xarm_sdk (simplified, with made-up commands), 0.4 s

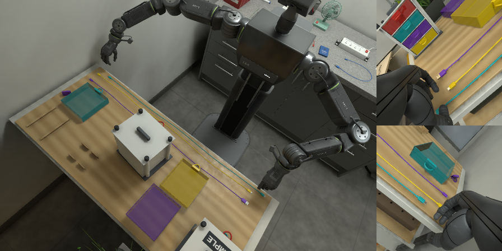R 403 -694 61, 0 0 -100, 100 -8 0, 23, tips 13 21 104, 17 57 106, 3 57 105, -11 58 102, -23 60 92. L 497 298 63, 0 0 -100, -100 8 0, 15, tips 14 -20 90, 14 -59 91, 5 -37 62, -8 -34 55, -18 -33 50. Base. Camera 1000 89 1010, -48 -20 -85, -57 81 14
right.set_servo_cartesian([403.2, -694.3, 60.9, -179.9, -0.1, 85.3])
right.set_gripper_position(246)
right.move_thumb(12.6, 21.4, 104.3)
right.move_index(17.5, 57.3, 105.6)
right.move_middle(3.1, 57.4, 105.4)
right.move_ring(-10.8, 58.4, 102.1)
right.move_little(-22.9, 59.7, 91.5)
left.set_servo_cartesian([496.6, 297.6, 62.7, 179.9, 0.1, -94.7])
left.set_gripper_position(159)
left.move_thumb(14.3, -19.9, 90.4)
left.move_index(14.4, -58.6, 91.3)
left.move_middle(5.2, -36.7, 62.3)
left.move_ring(-8.1, -33.8, 55.4)
left.move_little(-17.9, -32.6, 49.7)
base.move(0.0, 0.0, 0.0)

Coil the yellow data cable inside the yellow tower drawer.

right.set_servo_cartesian([404.2, -695.8, 59.7, -179.8, -0.2, 85.3])
right.set_gripper_position(251)
right.move_thumb(12.7, 20.9, 105.1)
right.move_index(17.4, 57.4, 105.5)
right.move_middle(3.1, 57.5, 105.4)
right.move_little(-22.9, 59.3, 91.5)
left.set_servo_cartesian([497.5, 296.9, 62.6, 179.8, 0.1, -94.7])
left.set_gripper_position(160)
left.move_thumb(14.8, -19.3, 90.5)
left.move_index(14.7, -58.9, 91.4)
left.move_middle(5.2, -36.8, 62.1)
left.move_ring(-8.1, -33.8, 55.1)
left.move_little(-17.7, -32.6, 49.8)
base.move(59.8, -36.8, 2.5)
